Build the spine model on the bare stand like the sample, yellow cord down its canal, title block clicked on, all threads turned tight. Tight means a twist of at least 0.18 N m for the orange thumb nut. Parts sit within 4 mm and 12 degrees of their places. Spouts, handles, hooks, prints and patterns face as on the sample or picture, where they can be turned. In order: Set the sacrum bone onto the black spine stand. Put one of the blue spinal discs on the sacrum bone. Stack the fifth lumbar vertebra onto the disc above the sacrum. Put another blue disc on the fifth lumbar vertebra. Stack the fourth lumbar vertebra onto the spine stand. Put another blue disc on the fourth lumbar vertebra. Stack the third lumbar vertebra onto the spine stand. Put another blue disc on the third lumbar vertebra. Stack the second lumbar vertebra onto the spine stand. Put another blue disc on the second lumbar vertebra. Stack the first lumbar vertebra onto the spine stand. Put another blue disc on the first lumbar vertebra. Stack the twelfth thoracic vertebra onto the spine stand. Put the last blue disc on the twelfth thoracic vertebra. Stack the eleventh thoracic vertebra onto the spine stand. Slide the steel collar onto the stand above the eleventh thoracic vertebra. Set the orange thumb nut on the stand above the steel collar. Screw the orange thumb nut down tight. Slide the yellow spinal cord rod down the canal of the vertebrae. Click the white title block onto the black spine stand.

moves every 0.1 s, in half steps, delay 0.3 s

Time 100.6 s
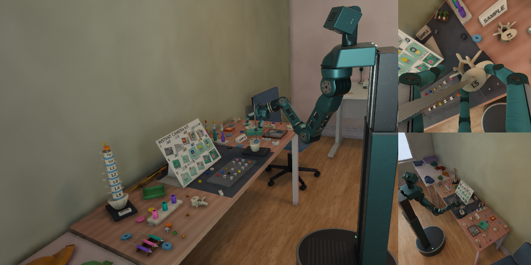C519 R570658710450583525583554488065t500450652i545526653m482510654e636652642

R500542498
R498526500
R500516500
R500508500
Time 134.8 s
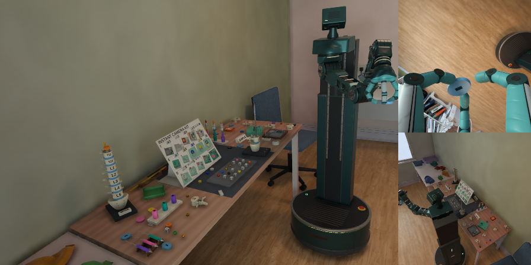C519 R688593564501599484543514589041t500472637i526515639m476514637e691596620

B430501498
B433501498
B438501499
B443501500
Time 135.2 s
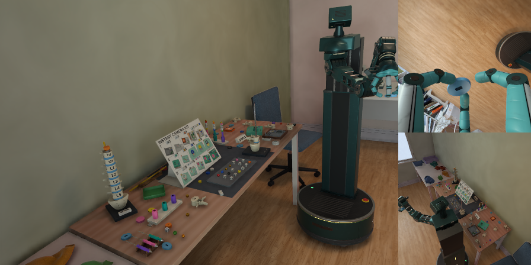C519 R705593587501599484544514589041t500472637i526515639m476514637e708596642

B451501500
B460501501
B469501501
B480501502
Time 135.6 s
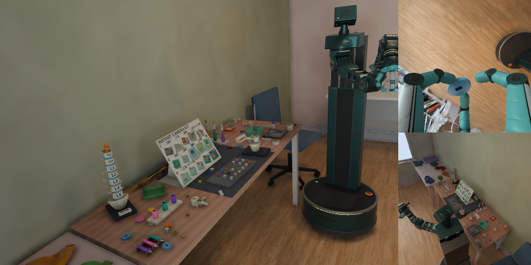C519 R721593607500599484544514589041t500472637i526515639m476514637e724596663

B491501502
B498501498
B501501490
B501501479
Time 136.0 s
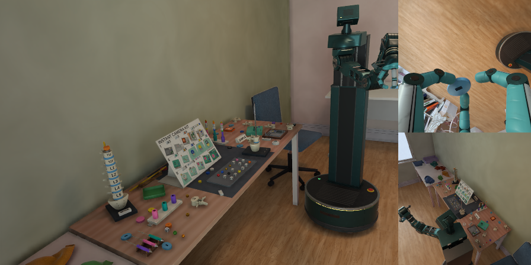C519 R728593617500599484544515588041t500472637i526515639m476514637e733596673

R499498503 B500501469
B499501459
R497498503 B500501452
B500501444
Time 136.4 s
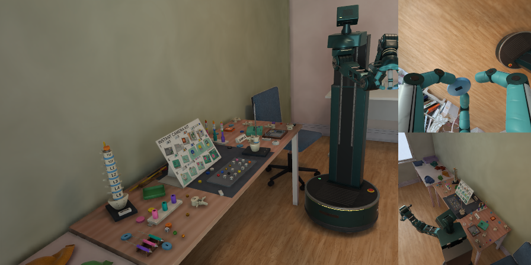C519 R722593616500599484548514587041t500472637i526515639m476514637e730596674

B500501437
B500501430
B500501426
R500498503 B500501422
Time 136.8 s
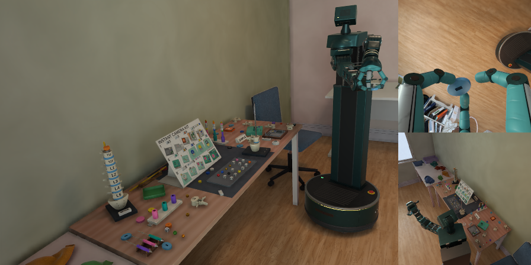C519 R699593621497599484560514579041t500472637i526515639m476514637e717596676

R498500501500502500500 B500501418
R498500501 B501501415
B501501414
B501501413
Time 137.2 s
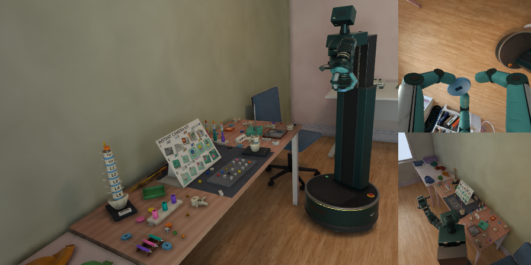C519 R667593634494599485575514564041t500472637i526515639m476514637e698596683

B500501414
B500501416
B500501421
B501501424
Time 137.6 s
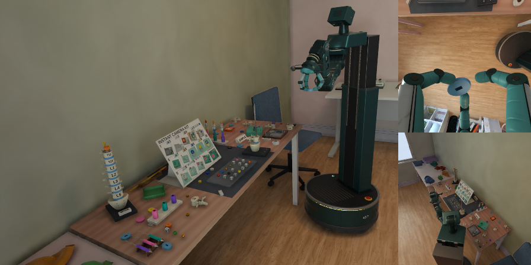C519 R635593656491599487589514543041t500472637i526515639m476514637e677596697

B501501429
B501501434
B501501441
B501501448
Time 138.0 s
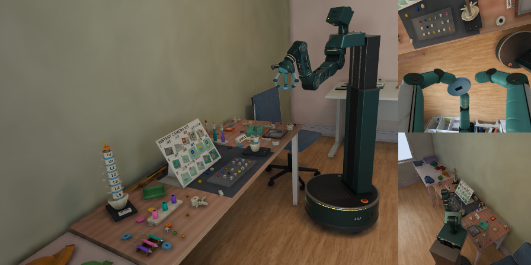C519 R612593683488599490597514522041t500472637i526515639m476514637e661596713

R502498499 B501501457
B500501466
R501500496 B500501475
B501501484
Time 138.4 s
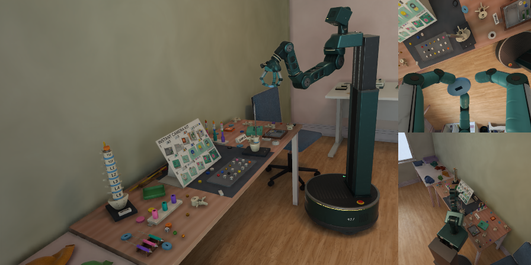C519 R599593706487599492599514505041t500472637i526515639m476514637e652596728

R502500496500498500500
hold
hold
hold
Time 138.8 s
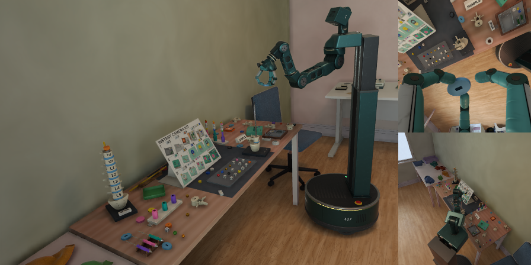C519 R595593715486599492599514499041t500472637i526515639m476514637e649596735

hold
R475522493503500494500 B500500500
R449546484507498489500
R436560481509498487500
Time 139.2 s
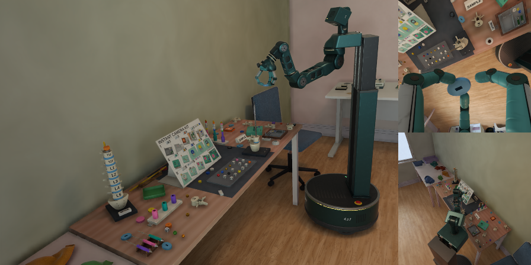C519 R595593715486599492599514500041t500472637i526515639m476514637e649596736

R439556483507498489500
R447552486505498490500
R457544487505498490500
R473528493
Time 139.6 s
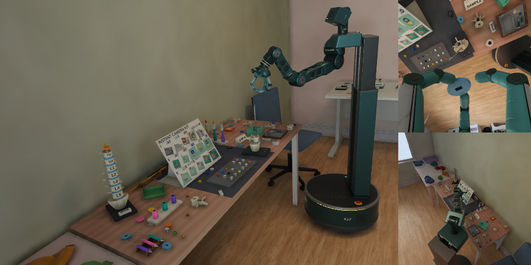C519 R585602712494600497600506501041t500472637i526515639m476514637e648593736

hold
R498500500
hold
hold
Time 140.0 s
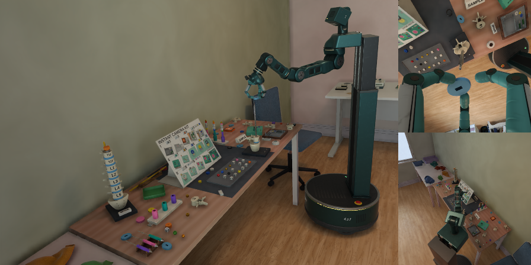C519 R578610710500600501600500502041t500472637i526515639m476514637e646586737

hold
R492502515
R487506529502498500500
R484512532
R489516523
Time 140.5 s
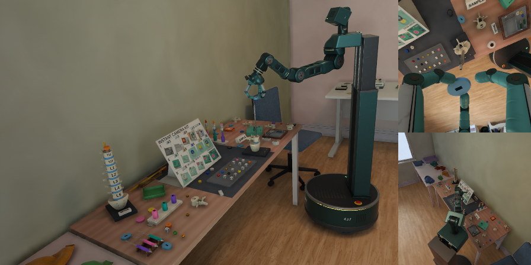C519 R578610710499600500600501502041t500472637i526515639m476514637e646586737

R495514510
R500510502
R500508500
R500510500
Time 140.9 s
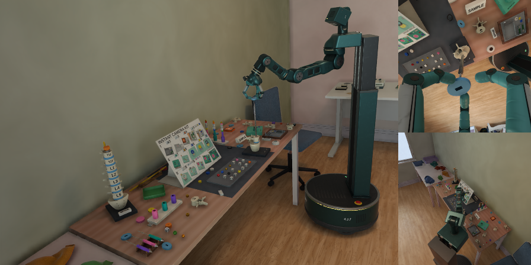C519 R575612715499600501600501503041t500472637i526515639m476514637e645588740

R500510500
R500508500
R500506500
R500506500
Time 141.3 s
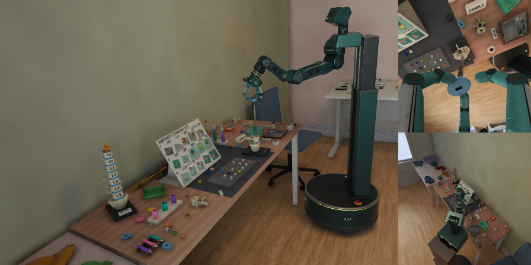C519 R575614716499600501600501503041t500472637i526515639m476514637e645590741

hold
hold
hold
R502512502
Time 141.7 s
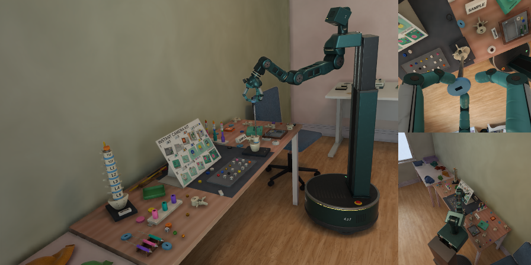C519 R575616716499600501600501503041t500472637i526515639m476514637e645591741

R502522502
R500526502
R498518500
R500512500
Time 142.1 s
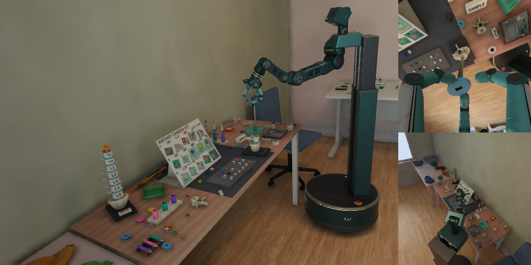C519 R575617716499600501600501503041t500472637i526515639m476514637e645592741

R502504498
R502502500
R498502502
R500504500
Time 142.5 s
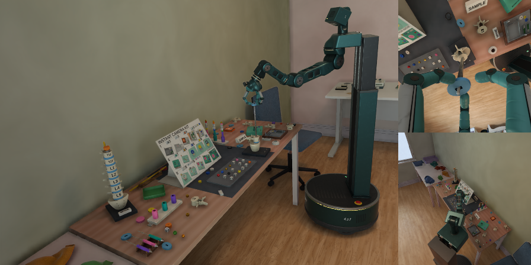C519 R575621716499600501600501503041t500472637i526515639m476514637e645595741

R502502498
R502504498
R500504500
hold
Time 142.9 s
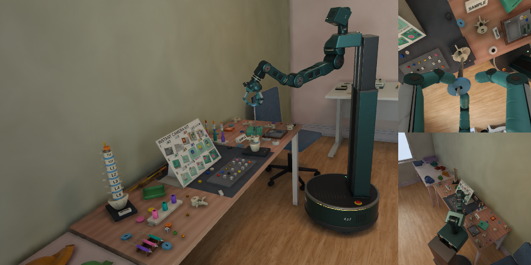C519 R575622716499600501600501503041t500472637i526515639m476514637e645595741

hold
hold
R500510502494500503500
R502522502485502508500
R502528502481502512500
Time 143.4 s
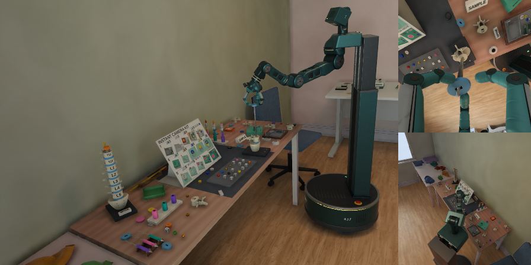C519 R575622716499600501600501503041t500472637i526515639m476514637e646596741

R500526502478500514500
R500524502476498513500
R502526502475498511500
R502526502477500512500
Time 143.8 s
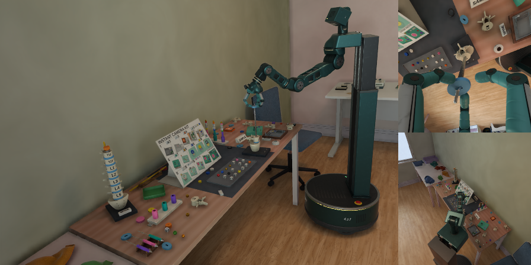C519 R575626716494600493600506502041t500472637i526515639m476514637e647605744

R502526502477500512500
R502526502476500513500
R502528502476500513500
R502536502481500510500
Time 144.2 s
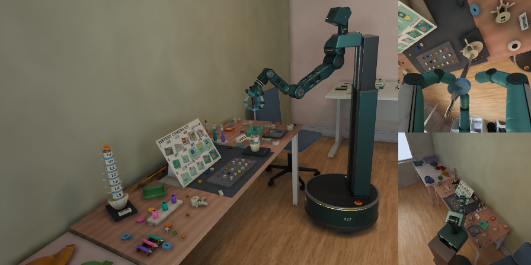C519 R575631715485596476599516501041t500472637i526515639m476514636e651617749

R502546502485500506500
R500560502491500505500
R500572502
R500578502
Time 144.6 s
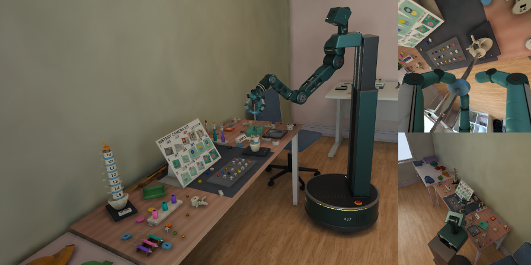C519 R575637715477589461597524498041t500472637i526515639m476514636e656628755

R500580502
R500580502
R500578502
R502574502
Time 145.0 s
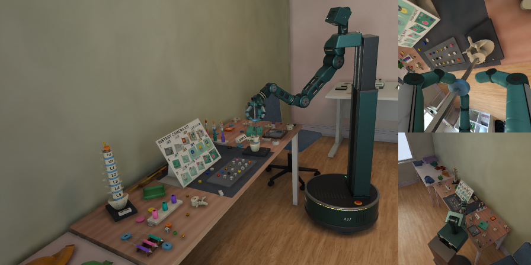C519 R575651715475587458596526497041t500472637i526515639m476514636e661636757

R502564502500500500500
R500550502
R500538502
R500526502
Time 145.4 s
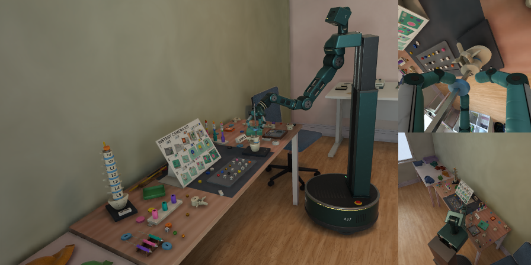C519 R575666715475587458596526497041t500472637i526515639m476514636e666641759

R500518500
R500508500
hold
hold
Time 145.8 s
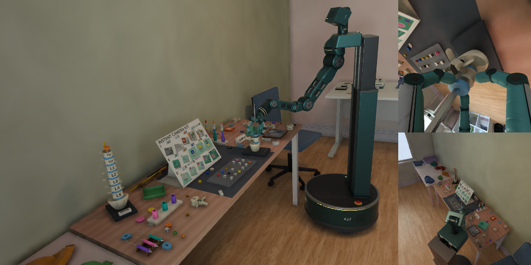C519 R575675715475587458597526497041t500472637i526515639m476514636e667642760

hold
Rt500505497i501501501m507496496
R500498502t500502499i500500501m502499499
R500496502t500499500m499500500
Rt500498500i501500502m499501500
R500492500t500497500i502501503m498501500
R500488500t500497500i503502504m498501500
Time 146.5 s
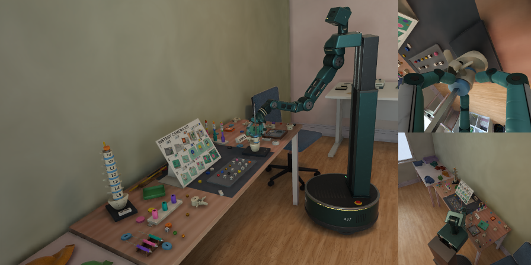C519 R575676715475587458597526497041t500472637i527516640m476514636e668642759

R500478500t500496502i505503507m494504505
R500472500t500493509i510506510m489506513
R500478500t500487515i511506507m489507515
hold
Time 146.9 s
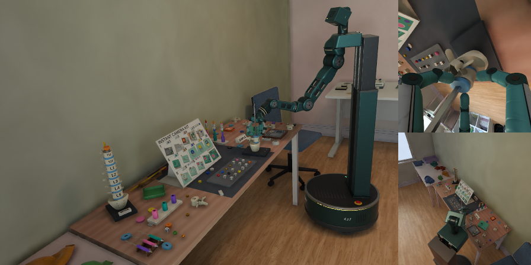C519 R575674715475587458596526497046t500469637i529517643m474515636e667642759

Ri502501501
Ri499499500
hold
hold
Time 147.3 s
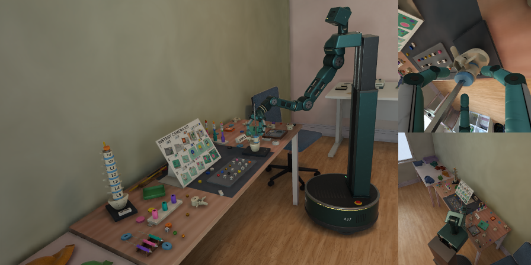C519 R575671715475587458596526497073t500457651i540523652m462522651e667641759

hold
R513478513498506500500
R527456529496514502500
R537454548496522504500
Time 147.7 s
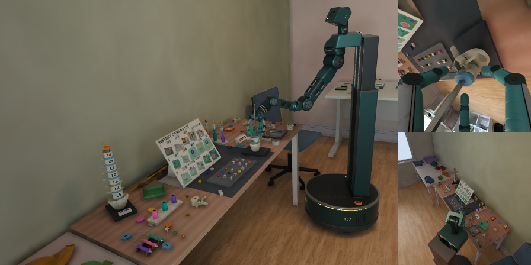C519 R575671715475587458596526497073t500455652i539523652m461522653e667641759

R538468558502528504500
R524494559512528503500
R504516551522526504500
R493530546528524503500
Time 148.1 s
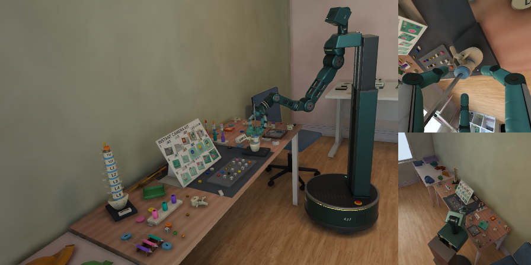C519 R579664721470586458595527488073t500455652i539523652m461522653e671645761

R491534545530524501500
R491534547530524501500
R491534547530524501500
R491534545530524503500
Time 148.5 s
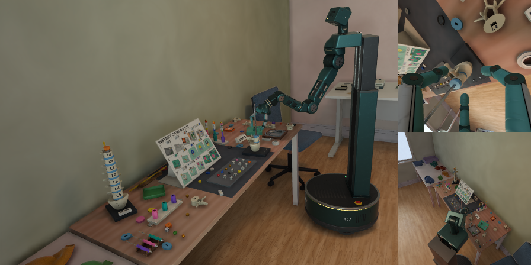C519 R581666732461589476591533474073t500455652i539523652m461522653e676649761

R491534545530524503500
R491534545530524501500
R491534547530524501500
R491534545530524503500
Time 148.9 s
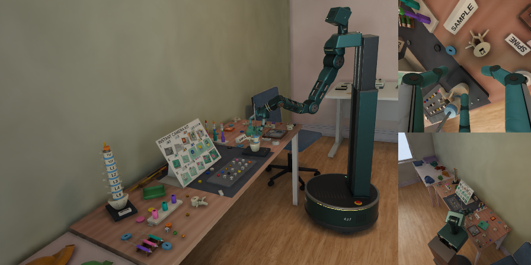C519 R579673743458591502585540466073t500455652i539523652m461522653e676649759

R491530541528522503500
R493518527518514502500
R497506512
hold
